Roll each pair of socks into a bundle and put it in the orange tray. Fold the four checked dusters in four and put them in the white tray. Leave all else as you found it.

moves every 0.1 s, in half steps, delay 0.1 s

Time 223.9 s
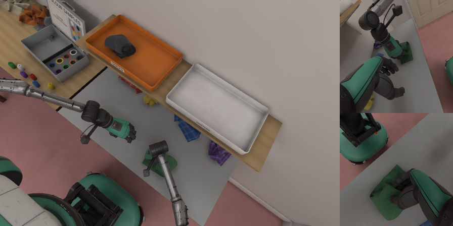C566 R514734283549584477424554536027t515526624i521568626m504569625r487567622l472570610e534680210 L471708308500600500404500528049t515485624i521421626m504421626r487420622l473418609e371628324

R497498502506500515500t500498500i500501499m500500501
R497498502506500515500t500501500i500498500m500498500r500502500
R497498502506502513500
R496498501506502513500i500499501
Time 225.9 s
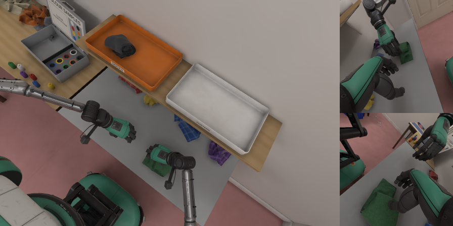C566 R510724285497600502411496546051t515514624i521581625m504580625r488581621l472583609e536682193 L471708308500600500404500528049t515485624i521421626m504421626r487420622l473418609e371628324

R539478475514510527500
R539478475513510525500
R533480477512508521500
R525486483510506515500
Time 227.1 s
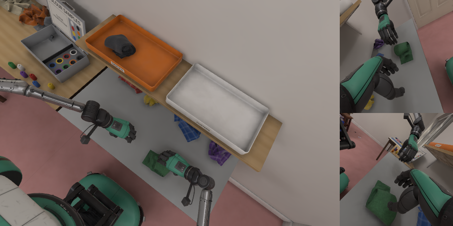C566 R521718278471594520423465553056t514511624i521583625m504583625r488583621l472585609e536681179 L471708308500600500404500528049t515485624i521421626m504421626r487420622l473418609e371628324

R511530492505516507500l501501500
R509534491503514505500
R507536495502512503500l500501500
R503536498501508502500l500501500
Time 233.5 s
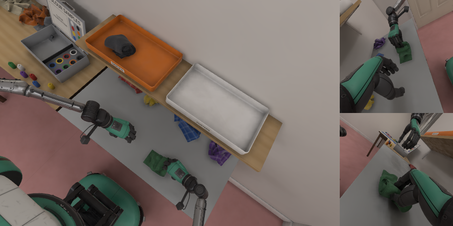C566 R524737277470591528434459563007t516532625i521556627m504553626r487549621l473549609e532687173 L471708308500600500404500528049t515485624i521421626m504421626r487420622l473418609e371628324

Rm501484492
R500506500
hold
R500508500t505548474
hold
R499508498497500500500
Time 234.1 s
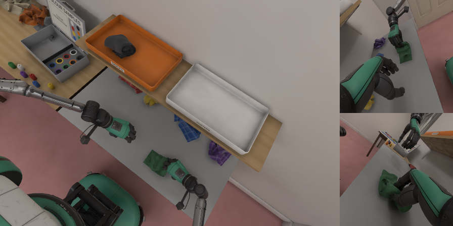C566 R524737277470591529434459563007t516532625i521555627m506553627r487549621l473549609e532687173 L471708308500600500404500528049t515485624i521421626m504421626r487420622l473418609e371628324

hold
R499510498
hold
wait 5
R497506500494500495500 L495500503
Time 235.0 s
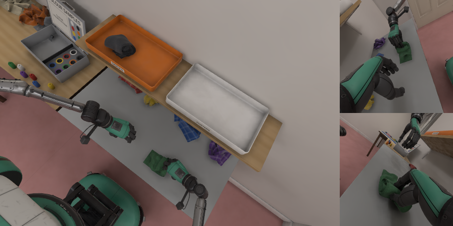C566 R524737277470591528434459563007t516532625i521555627m506553627r487549621l473549609e532687173 L471708308500600500404500528049t515485624i521421626m504421626r487420622l473418609e371628324

R494500502486500488500 L491500509
R493496505482498481500 L486500512
R492492506480498478500 L483502514
R489488505478498476500m500484491 L480502514
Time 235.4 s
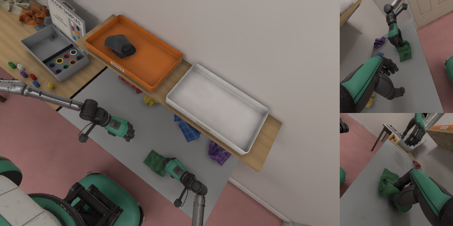C566 R523736277478595521431469565007t516531625i521554627m506552626r487549621l473549609e533685175 L469708309500600500404500528049t515485624i521421626m504421626r487420622l473418609e369629324

R489484505478498476500 L480502514e482498495
R490484507478496476500 L482500513e484492494
R491486509478496476500t505549473i497472486 L482500513e487496495
R487488509480498475500r501497499 L482502513
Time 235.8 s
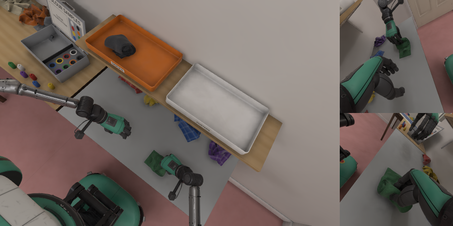C566 R522734278497600502426496567006t517531625i521554626m502550626r487547620l473549609e536681179 L465709312500600500404500528049t515485624i521421626m504421626r487420622l473418609e365629323

R487486509480498475500t505550473m503486493 L482502513
R487488509480496475500 L482502510
R487488509481496477500m503486493r501497499 L484502511
R487488509481496477500m502485492 L484502511
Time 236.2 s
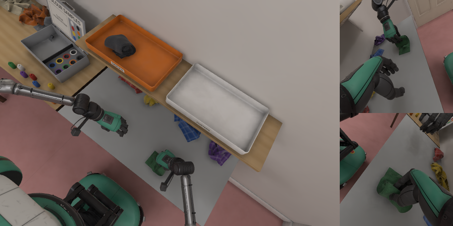C566 R520731279513599489425517564006t517531626i521553626m503550626r488547620l473549609e537680188 L461709315500600500404500528049t515485624i521421626m504421626r487420622l473418609e361630322

R487490509480498475500 L482502513
R482492510480496475500 L484502511500502500500
R481494511480494475500 L484500511500504500500e489500495
R479494512480494475500e491492560 L484500511500506500500e489500495
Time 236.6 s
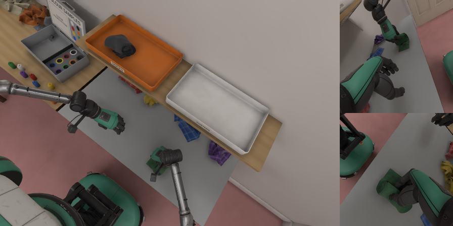C566 R518729281530592476429539558006t518530626i521553626m504550626r488546620l473549609e537680199 L458710318500600500404500528049t515485624i521421626m504421626r487420622l473418609e357632321

R478496513482496474500 L484502511500506500500e490506497
R476498514483494475500 L485502510500506500500e490502497
R473502514483494475500 L485502510500506500500e493504497
R473502514486492480500 L489500508500506500500e492508499
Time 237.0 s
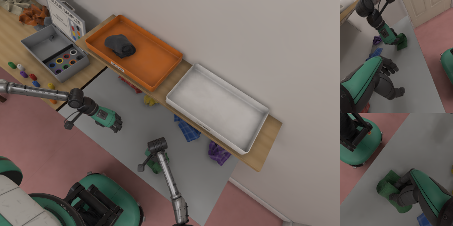C566 R513728283550579464436562546006t518530626i521553626m504549626r488546620l473549609e534679212 L454710320500600500406500533049t515485624i521421626m504421626r487420622l473418609e355632321

R469506515490492485500 L492502506500506500500
R467508516493490490500 L495500503500506500500
R464516515494490492500 L494504502e503500500
R467518516498490494500 L497500502500502500500e504492499
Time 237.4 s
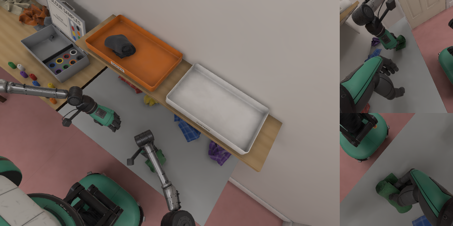C566 R508729286559571462440570538006t519530626i521553626m504549626r488546620l473549609e529679222 L452710322500600500407500537049t515485624i521421626m504421626r487420622l473418609e353634320

R469518515500492497500 L498500501e504492499
R474516511500494500500 Le502492499
R479514508500494500500
R489508505
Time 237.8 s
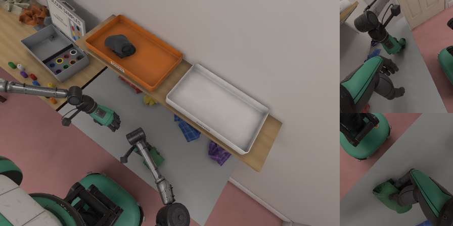C566 R501733290563569465440572534005t519530626i521553626m504549626r488546620l473549609e525681228 L452711322500600500407500538049t515485624i521421626m504421626r487420622l473418609e354632320

Rr500498499
hold
hold
R497498500503500508500t502546477i497477489m501489494r500501500l499502500
R496496501508502514500t499526490i499494497m500503498r500509501l499508501
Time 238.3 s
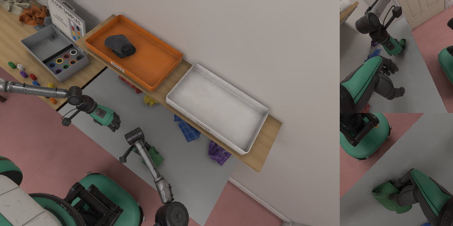C566 R500734290564569466439572533005t519530626i521553626m504549626r488545620l473549609e524681229 L452711322500600500407500537049t515485624i521421626m504421626r487420622l473418609e354632320

R498496501509502516500t496501497i499513500m500516500r499521502l498520501
R498498501509502516500t496490499i499518500m500519500r499524502l500521500
R497498502510502518500t496486499i500519498m500517499r500517500
R497498502507502517500t498487500i500512498m500511500r501509500l501508499
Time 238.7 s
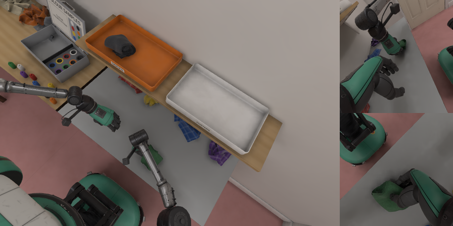C566 R499734291557577469433564537013t517532624i521561627m504560626r487560622l471563610e526682225 L452711322500600500407500537049t515485624i521421626m504421626r487420622l473418609e354632320

R497496502507500517500t499495500i500503499m500504500
R496498501509500516500t500500501i500498500r500501500
R497498502509502516500t500504500i500501500r500498500l500499500
R497498502509502516500t501510499i500499500m500499500r500497500l500497500
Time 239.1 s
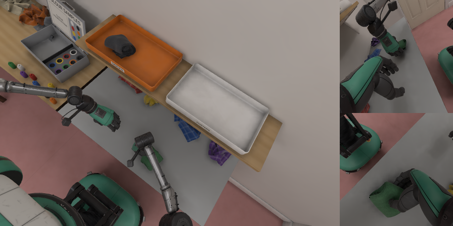C566 R497734292545586475425551542040t515519624i521574625m504573625r488573622l472575609e528683220 L452711322500600500407500537049t515485624i521421626m504421626r487420622l473418609e354632320

R495498503510502518500t501514497i500496499m500497499r500497500
R492498503510500518500t501513497
R493498505509500516500t500507499m500497500r500498500l501498500
R491498504509500516500t500500501m500499500r500498500
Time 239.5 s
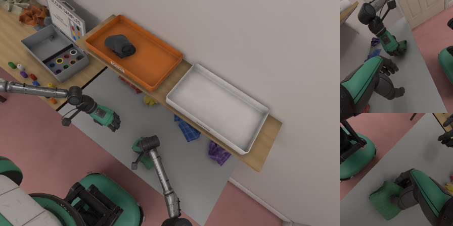C566 R496733293533592481420538546024t516532622i521571624m504571625r488570622l472572609e529685216 L452711322500600500407500537049t515485624i521421626m504421626r487420622l473418609e354632320

R492498506509500516500t500497501i500500501m500499500r500498500l500498500
R493498505509500516500t500497501r500498500l500498500
R497500502t500498501r500498500l500498500
R497500500502500503500t500498501l500498500
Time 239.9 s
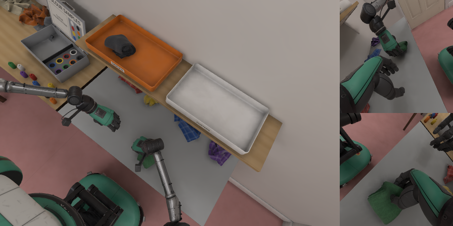C566 R494733294522597487416526548025t516531623i521571625m504570625r488568622l472570609e529687212 L452711322500600500407500537049t515485624i521421626m504421626r487420622l473418609e354632320

Rm500499500r500498500
Rl500499500
Rl500499500
R500492500503500505500t500498500i500501500m500501500r500501500l500501500
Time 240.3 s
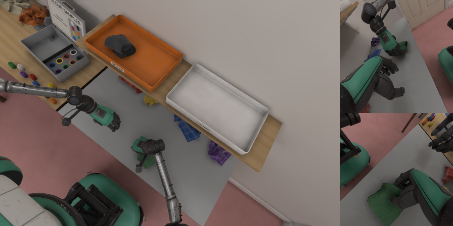C566 R493733294520597488416524549026t515529624i521571625m504569625r488565622l472568609e529687212 L452711322500600500407500537049t515485624i521421626m504421626r487420622l473418609e354632320

R500480503506502513500t500493500i500504500m500505500r500507500l500507500
R498468501512504521500t500488500i500507500m500509500r500512500l500512500
R503460500516504526500t500488500i500507500m500509500r500512500l500512500
R511456495516510526500r500508500
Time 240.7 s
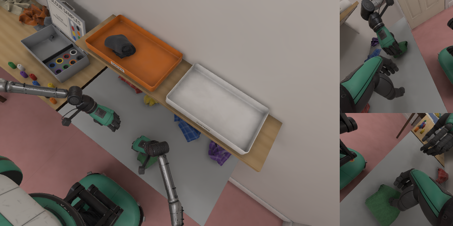C566 R493729295512599493415514551037t515522624i521575625m504573625r488572622l472574609e530687209 L452711322500600500407500537049t515485624i521421626m504421626r487420622l473418609e354632320

R521454488515518521500
R533456481513526518500
R542458476511528516500e518482429
R540464477512526514500e516480432
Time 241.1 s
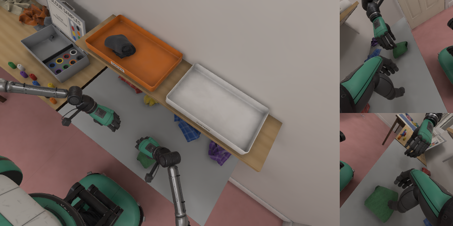C566 R497720293495600504422494562050t515515624i521579625m504579625r488580622l472581609e533687198 L452711322500600500407500537049t515485624i521421626m504421626r487420622l473418609e354632320

R533470481510522510500
R520482486506514508500
R508492494
hold
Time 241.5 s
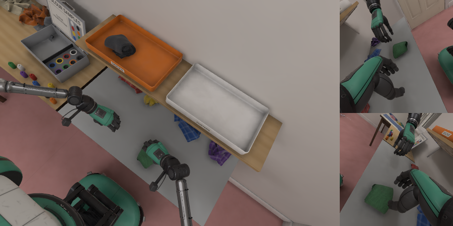C566 R504713289488598513434482573050t515514624i521579625m504579625r488580622l472581609e535684186 L452711322500600500407500537049t515485624i521421626m504421626r487420622l473418609e354632320

hold
R502500499500502500500 L502500499
R516496491501508502500 L513500491500502500500t500506500i500494500m500494500r500495500l500495500
R531494481504516502500 L526500482t500512500i500489500m500489500r500489500l500491499
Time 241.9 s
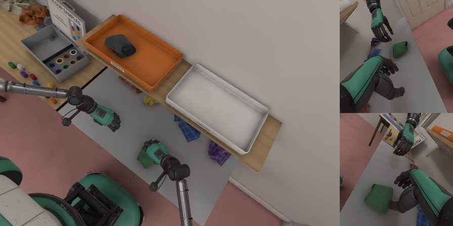C566 R504713289488598513435482574050t515514624i521579625m504579625r488580622l472581609e535683185 L452711322500600500407500538050t515485624i521421626m504421626r487420622l473417609e354632320

R548492471508524504500 L540502474500504500500t500516500i500485500m500484500r500484500l500487497
R558490464509528506500 L549502468t500517500i500483500m500483500r500486500l500487495
R562490464509530506500 L551502464500504500500t500516498i500485498m500484499r500487500l500488495
R562490464508530504500 L551502464502504499500i500491498l500492496
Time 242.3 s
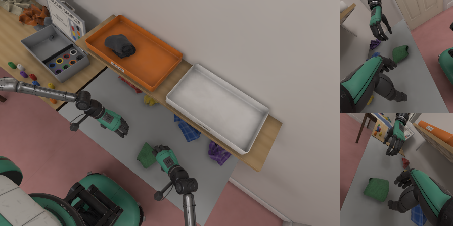C566 R515711282488597521450476583050t515514624i521579625m504579625r488580622l472581609e536678173 L461711316500600500408500540089t515505625i521400626m504401626r487403622l472402606e363629322

R561490465510530503500 L552502466502504499500r500493500
R561490465511530505500 L552502466500504500500m500498500
R559490466509530506500 L552502466499506498500r500497500
R556492468508530504500 L552504466499506498500
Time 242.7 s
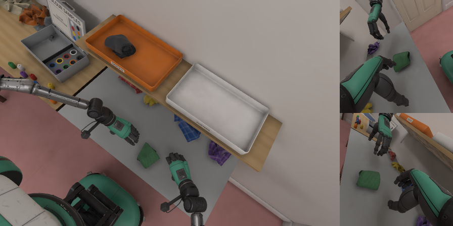C566 R528709275491595530471468590050t515514624i521579625m504579625r488580622l472581609e535665158 L473712308499600500410499543096t515512623i521397625m504394625r487394622l472396602e375627324

R550496470508530501500 L551506469500504500500
R548498471508530501500 L551510469500506500500e554516501
R549500473508532501500 L550510467502506499500e535554512
R546500475507530500500 L537506476500504497500e516560513
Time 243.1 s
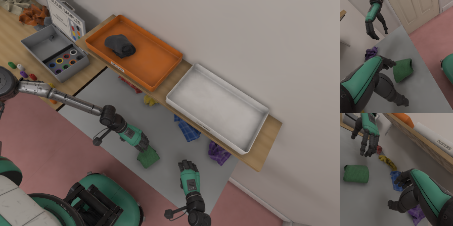C566 R539708269497593537493462592050t515514624i521579625m504579625r488580622l472581609e533645151 L484714301499600500412499547096t515512623i521396625m504393625r487393622l472396602e388628324

R527500483504518499500 L516502491e505534507
L503498498
hold
hold
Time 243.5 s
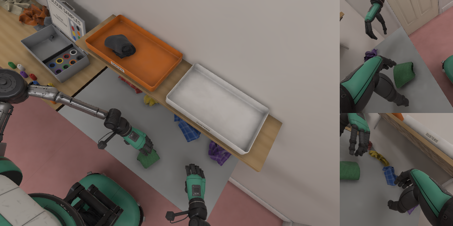C566 R545708266501592540504460591050t515514624i521579625m504579625r488580622l472581609e532639150 L488714298500600500412500548096t515512623i521396625m504393625r487393622l472396602e390636326

hold
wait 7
L498500501
L495498511501498502500
L490498527503494500500
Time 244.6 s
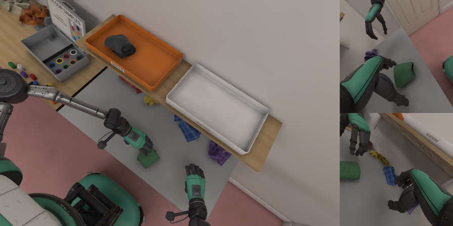C566 R544708266501592540503460592050t515514624i521579625m504579625r488580622l472581609e532639150 L488714298501600500412500548096t515512623i521396625m504393625r487393622l472396602e390636326

L480496548507488500500
L468494569510484498500
L453490587513480498500
L441488600513474498500e426494496
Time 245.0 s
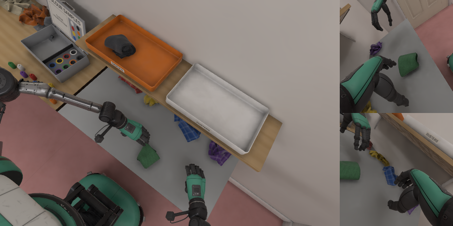C566 R545708266501592540503460592050t515514624i521579625m504579625r488580622l472581609e532639150 L482713311501600506408499539096t515512623i521396625m504393625r487393622l472396602e384634326

L430484610513470498500
L418482613514468495500
L408480613515464494500
L396482607513462494500
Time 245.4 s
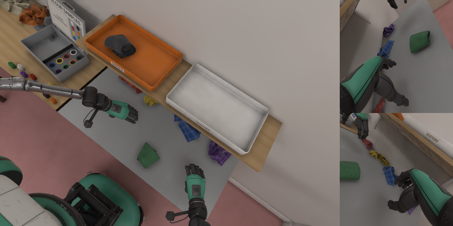C566 R544708266501592540503460592050t515514624i521579625m504579625r488580622l472581609e532639150 L469710333502599515402499520096t515512623i521396625m504393625r487393622l472396602e366633324

L391486596510462490500
L390490584509460489500
L393494567506460488500
L400500553504464485500
